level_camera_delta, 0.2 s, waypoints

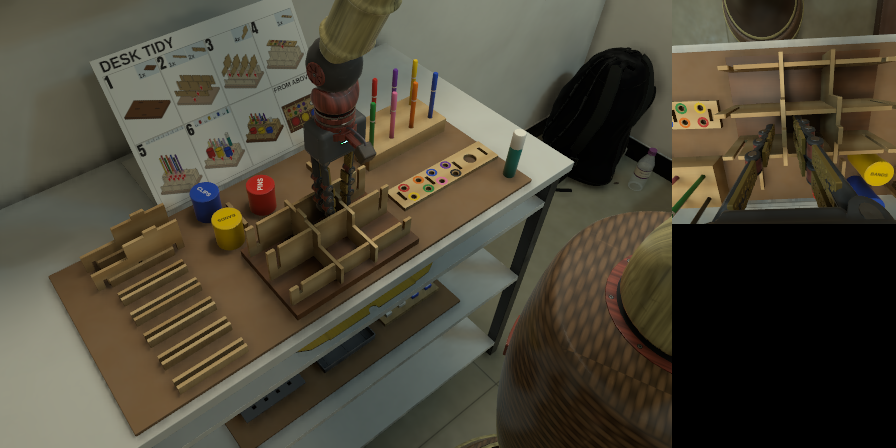R -8 739 736, 0 100 0, -80 0 -61, 30. Base. Camera 1604, -1 74 68, 100 1 0

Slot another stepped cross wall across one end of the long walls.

R499500499500500500500 B500500500
